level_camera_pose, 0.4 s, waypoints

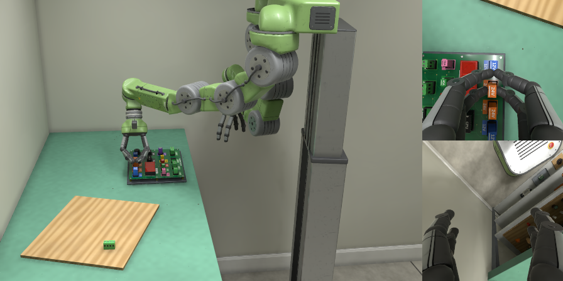R 99 762 2022, 0 100 0, -54 0 -84, 126, tips 18 -74 147, 18 74 147, -18 74 147, -18 -74 147. L -259 740 1669, 6 91 -41, -99 0 -13, 0, tips 18 9 144, 18 -5 142, -18 -14 146, -18 13 146. Base. Camera 805, 1 37 93, 100 -2 0
R525691756500600500446500416126t500500500i500500500m500500500r500500500 L435685667506591459401500487000t500500500i500500500m500500500r500500500 B500500500

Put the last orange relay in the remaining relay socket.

R525690755 L435686667505591460401500487000t500499500i500502499m500510496r500489496
